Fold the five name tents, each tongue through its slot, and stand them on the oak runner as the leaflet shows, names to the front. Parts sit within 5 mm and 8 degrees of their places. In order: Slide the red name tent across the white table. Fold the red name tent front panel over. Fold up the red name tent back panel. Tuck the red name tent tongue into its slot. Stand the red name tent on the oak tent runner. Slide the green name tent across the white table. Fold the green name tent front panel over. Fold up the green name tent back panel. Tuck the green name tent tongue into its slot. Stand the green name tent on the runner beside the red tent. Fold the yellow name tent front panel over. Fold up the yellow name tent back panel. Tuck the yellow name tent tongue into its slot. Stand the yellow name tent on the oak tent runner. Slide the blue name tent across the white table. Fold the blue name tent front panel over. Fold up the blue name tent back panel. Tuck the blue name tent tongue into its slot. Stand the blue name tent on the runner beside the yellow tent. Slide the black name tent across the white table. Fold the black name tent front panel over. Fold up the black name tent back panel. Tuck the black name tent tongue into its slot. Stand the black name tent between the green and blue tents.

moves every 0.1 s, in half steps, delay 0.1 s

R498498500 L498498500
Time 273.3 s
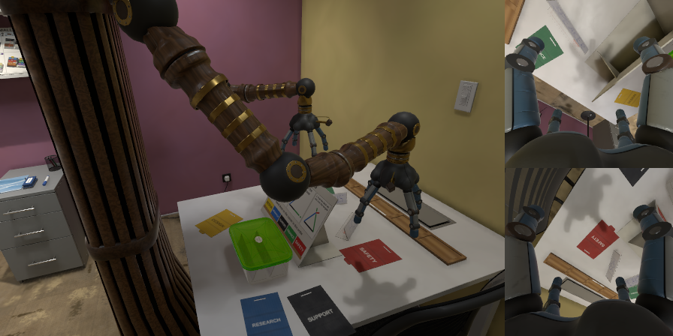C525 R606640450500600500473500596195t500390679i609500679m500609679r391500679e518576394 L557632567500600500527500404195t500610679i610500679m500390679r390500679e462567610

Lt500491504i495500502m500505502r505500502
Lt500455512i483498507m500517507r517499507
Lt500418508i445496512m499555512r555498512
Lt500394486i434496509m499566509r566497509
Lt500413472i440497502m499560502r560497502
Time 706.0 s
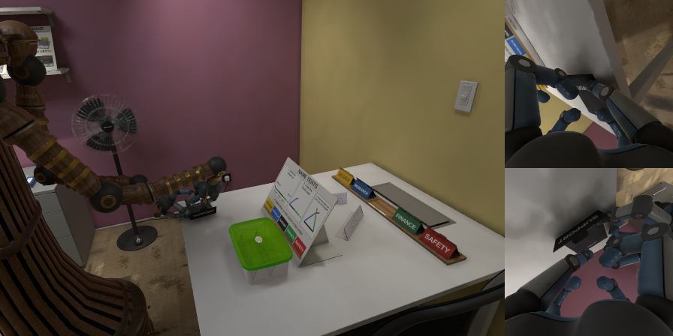C525 R436684554462581544446442561015t500500679i535500632m500534632r466500632e374625467 L418703553573568506446564445018t500503680i535500632m500465632r466500632e264639551

hold
R499500497500502500500 L498502499t500503502
R505498478501520503500 L499496502
R508496454505542506500 L500488506t500504502
R496498440506554506500 L501482511t500504502
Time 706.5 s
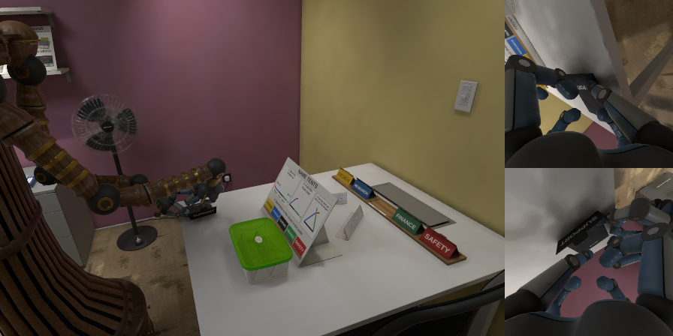C525 R437684549467580551459440568015t500500679i535500632m500534632r466500632e368629463 L419702554573568506445563445020t500505682i535500632m500465632r466500632e264639552

R480502439508556507500 L503478511500502500500t500497499
R464508449506552508500 L489478515504516501500
R452512460506548508500 L472480521510534501500
R445518470506546506500 L466484527513542500500t500498499
R438524483505544506500 L470492535513544498500t500498499
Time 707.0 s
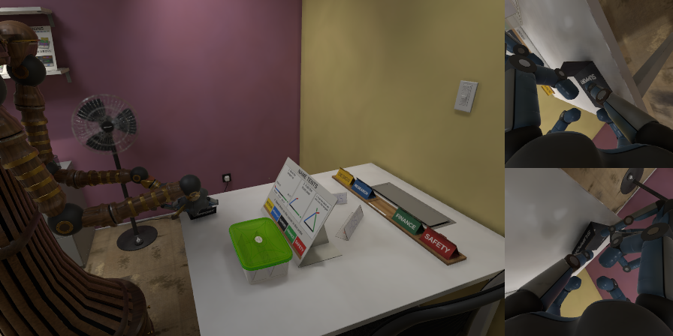C525 R428686537492575566499434575015t500500679i535500632m500534632r466500632e337639452 L414697559573568495435566462017t500502680i535500632m500465632r466500632e260639553

R435528492505544506500 L471498539511546499500t500498499
R441530500506546506500 L473500544511548499500t500498499
R449532509506548506500 L477502552513550500500t500499499
R460534521506550506500 L478506556515554500500
R471534533506554506500e430492495 L484508558515556500500
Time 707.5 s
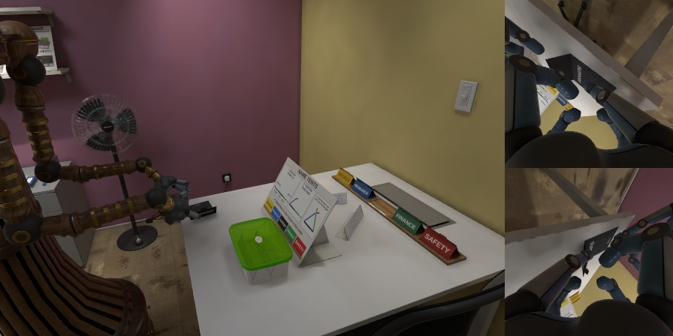C525 R414695538517572567536432564015t500500679i535500632m500534632r466500632e309639445 L407697571565570471428569504015t500500679i535500632m500465632r466500632e263639558

R485530539506556506500e448492505 L488506557515558500500
R499524542506556506500e471494512 L492506552516558503500
R510516541505554506500 L495506542516556503500
R516510536505552506500 L498506533514554502500
R518504529505546504500 L500506525514552502500
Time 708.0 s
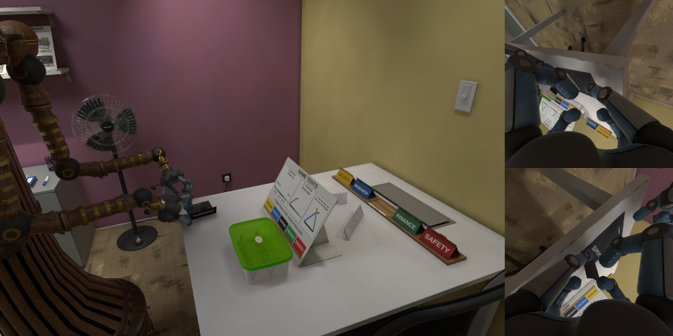C525 R416701549544571554567434533015t500500679i535500632m500534632r466500632e302638449 L405700584545575451444566550015t500500679i535500632m500465632r466500632e285640564

R519502519504528501500 L505504518516554503500
R518500510 L505502510518554504500
R510500503 L503500503511534504500
R503498499 L500498500
hold
